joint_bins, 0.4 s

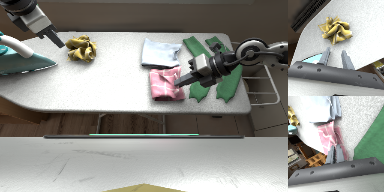R joints 66 64 -97 119 -80 38 -141, 335 -122 908, 0 67 -75, 0 -75 -67, 6. L joints 110 61 -119 112 87 -70 0, 442 279 1002, 17 0 -98, -75 -64 -13, 37. Torso joints 476. Base. Head 0 66. Camera 100 0 1325, 41 0 -91, 0 -100 0

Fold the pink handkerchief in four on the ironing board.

127 129 128 127 131 127 124 11 128 128 128 128 128 128 128 86 128 128 128 128 128 128
